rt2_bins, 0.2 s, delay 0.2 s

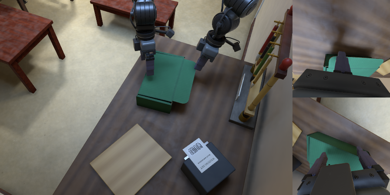R 348 -227 97, 21 -4 -98, -97 14 -21, 94. L 420 -33 82, 0 -27 -96, 80 -58 17, 0. Base. Camera 895 -438 760, -51 19 -84, 35 94 0

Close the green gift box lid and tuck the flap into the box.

0 126 129 127 128 128 128 0 128 128 128 128 128 128 255 128 128 128
